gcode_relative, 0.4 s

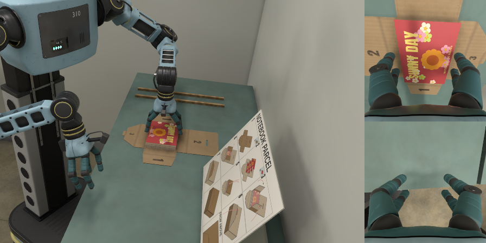R 423 -207 104, 32 2 -95, 48 -87 14, 71, tips 19 -44 131, 19 43 131, -19 43 131, -19 -43 131. L 384 206 48, 2 0 -100, -85 -53 -2, 112, tips 19 63 131, 19 -66 131, -19 -64 131, -19 64 131. Base. Camera 1022 -718 801, -44 72 -54, 82 56 9

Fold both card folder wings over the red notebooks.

T1 G91 G1 X10.1 Y89.7 Z-8.3 A4.6 B-0.4 C0.5 S71.1
T2 G91 G1 X0.6 Y19.0 Z17.0 A-3.0 B-8.8 C13.0 S77.4
T2 M100 (thumb) 0.0 -14.7 0.0
T2 M100 (index) 0.0 14.1 -0.2
T2 M100 (middle) 0.0 14.8 -0.2
T2 M100 (ring) 0.0 -14.0 0.0
